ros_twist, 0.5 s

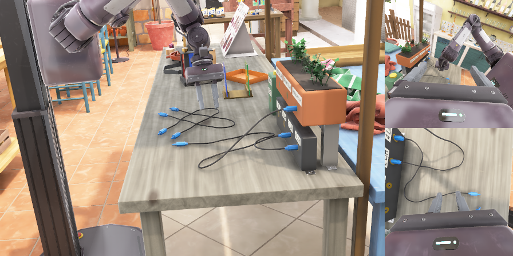R 439 -264 921, -1 -46 -89, -100 3 0, 34. L 449 79 1235, -6 -98 -19, -98 2 18, 110. Base. Camera 155 -1510 1342, 17 92 -36, 98 -21 -8

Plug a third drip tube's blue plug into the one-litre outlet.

right_twist: {linear: {x: -0.067, y: 0.109, z: -0.045}, angular: {x: -0.10, y: 0.02, z: -0.71}}
right_gripper: {position: 0.034}
left_twist: {linear: {x: 0.000, y: 0.001, z: 0.000}, angular: {x: 0.00, y: 0.00, z: 0.00}}
left_gripper: {position: 0.110}
cmd_vel: {linear: {x: 0.000, y: 0.000}, angular: {z: 0.000}}
